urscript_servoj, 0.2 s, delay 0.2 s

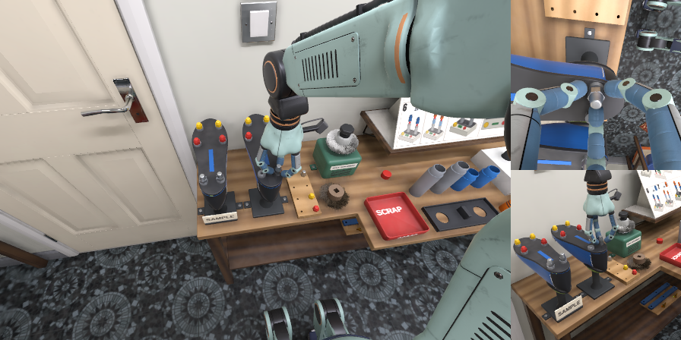R joints -12 3 108 -3 58 -142, 397 84 201, 0 0 -100, -91 41 0, 23, tips 0 -20 146, 17 10 146, -17 10 146. Torso joints 164. Base. Head -9 52. Camera 55 198 647, 61 -10 -79, -16 -99 0
servoj([-0.2145, 0.0600, 1.8788, -0.0507, 1.0136, -2.4794])
rq_move(214)
set_thumb([0.000, -0.020, 0.146])
set_index([0.017, 0.010, 0.146])
set_middle([-0.017, 0.010, 0.146])
set_torso([0.164])
set_base([0.000, 0.000, 0.0000])
set_head([-0.1598, 0.9075])

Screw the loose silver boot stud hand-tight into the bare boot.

servoj([-0.2146, 0.0601, 1.8788, -0.0509, 1.0135, -2.4606])
rq_move(236)
set_thumb([0.000, -0.012, 0.147])
set_index([0.012, 0.006, 0.147])
set_middle([-0.012, 0.007, 0.147])
set_base([0.000, 0.000, -0.0004])
